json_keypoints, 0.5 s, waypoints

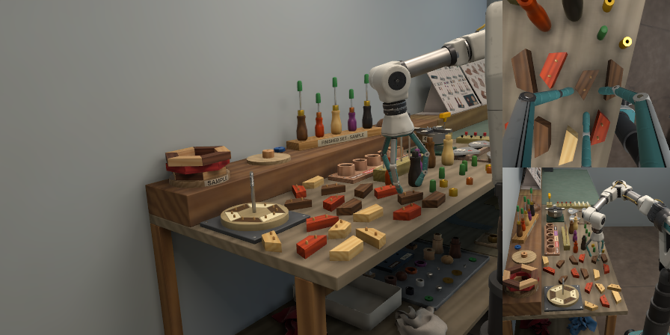R 345 -349 58, -7 -13 -99, -89 45 0, 58, tips 0 -36 200, 31 17 200, -31 18 200. Base. Camera -88 832 403, 62 -75 -22, -78 -62 -7
{"arm": {"points": [353.1, -333.9, 176.7, 380.1, -366.7, 57.9, 310.1, -331.5, 58.1], "thumb": [0.0, -35.7, 199.7], "index": [30.8, 17.4, 199.7], "middle": [-30.9, 18.0, 199.6]}, "base": [0.0, 0.0, 0.000]}

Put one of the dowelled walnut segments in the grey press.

{"arm": {"points": [348.5, -355.9, 166.5, 377.0, -388.6, 48.0, 305.0, -357.0, 48.0], "thumb": [0.0, -36.1, 200.1], "index": [31.2, 17.5, 199.7], "middle": [-31.2, 18.2, 199.7]}, "base": [0.0, -0.4, 0.000]}
